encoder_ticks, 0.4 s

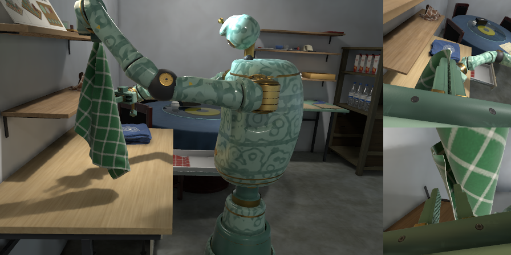R joints 68 41 -66 95 114 -17 -35, 605 -54 1174, 53 84 -8, -84 54 0, 23. L joints 95 14 -28 55 131 -101 -6, 599 57 1422, 16 -94 -31, -99 -17 0, 2. Torso joints 388. Base. Camera 309 1143 1397, -5 -96 -26, -100 3 5
2822,2512,1296,3125,3347,1856,1649,23,3127,2211,1725,2669,3543,894,1979,2,388,0,0,2048

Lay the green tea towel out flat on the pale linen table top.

2837,2465,1283,3081,3328,1861,1657,23,3127,2212,1725,2670,3542,895,1979,0,388,0,0,2048
